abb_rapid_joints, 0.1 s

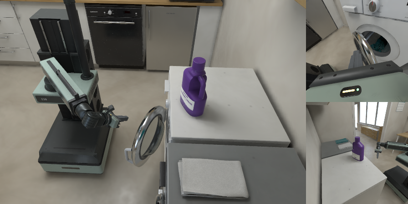R joints -40 4 54 -97 -95, 293 476 729, -61 53 -59, 66 75 0, 0. Torso joints 380. Camera 1145 663 1656, -73 -3 -68, -4 100 1
MoveAbsJ [-40.4,4.0,53.7,-96.9,-94.9], vmax, fine, tool0;
g_MoveTo 0.0;
Set_torso [379.9];

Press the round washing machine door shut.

Set_torso [351.7];
